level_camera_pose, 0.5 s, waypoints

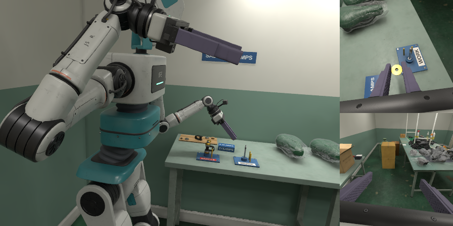R 129 -18 493, 93 29 -21, -25 11 -96, 128. L 394 421 1311, 65 75 -16, -25 0 -97, 28. Base. Camera 1285, 1 22 97, 100 -5 0
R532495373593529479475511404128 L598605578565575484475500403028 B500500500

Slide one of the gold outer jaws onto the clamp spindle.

L612604561561574472458500409001
